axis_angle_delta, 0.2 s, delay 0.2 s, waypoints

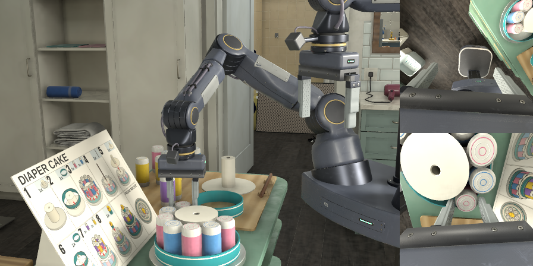R 537 -198 110, 0 0 -100, 80 -59 0, 47. L 416 162 375, 0 0 -100, 0 -100 0, 110. Base. Camera 1102 884 576, -48 -85 -23, -87 50 -2

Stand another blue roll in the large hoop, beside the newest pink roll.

right position: -2.0 -3.5 4.0; rotation: -0.43 -0.57 -0.70 0.1; gripper: 5.9
left position: 0.0 0.0 0.0; rotation: -0.27 -0.96 -0.01 0.1
base: 0.0 0.0 0.0
